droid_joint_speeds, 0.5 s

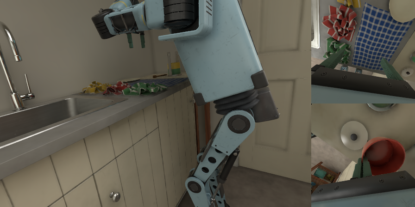R joints -46 60 78 122 85 -105 -46, 214 -570 1005, -1 1 -100, 75 -66 -1, 3. L joints 111 -1 -65 83 89 -115 85, 429 -56 1150, 0 0 -100, 0 -100 0, 110. Torso joints 464. Base. Camera -163 771 1064, 51 -82 -26, -86 -50 -12

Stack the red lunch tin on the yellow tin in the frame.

[0.09, 0.22, 0.12, 0.13, 0.23, -0.17, -0.17, 1.00, 0.00, 0.00, 0.00, 0.00, 0.00, 0.00, 0.00, 0.00, 0.000, 0.000, 0.000, 0.000]
